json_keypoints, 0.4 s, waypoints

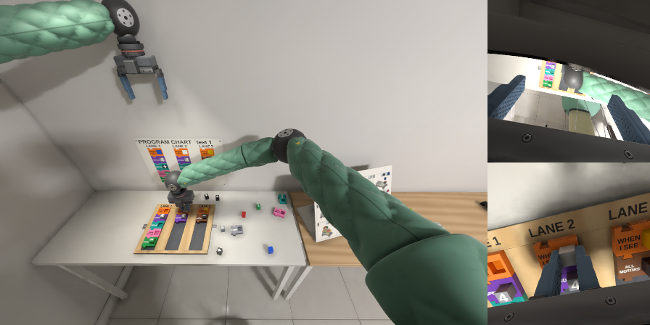R 651 307 39, 0 1 -100, 0 -100 -1, 19. L 756 351 575, 0 0 -100, 0 -100 0, 110. Camera 151 7 760, 77 0 -63, 0 -100 0
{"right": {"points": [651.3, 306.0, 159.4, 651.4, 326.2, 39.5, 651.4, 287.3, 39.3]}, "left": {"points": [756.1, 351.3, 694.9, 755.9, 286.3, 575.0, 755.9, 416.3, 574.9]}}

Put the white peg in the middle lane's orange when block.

{"right": {"points": [651.5, 306.1, 159.4, 651.5, 331.7, 39.5, 651.5, 281.8, 39.2]}, "left": {"points": [755.9, 351.6, 695.0, 755.8, 286.7, 574.9, 755.7, 416.7, 575.0]}}
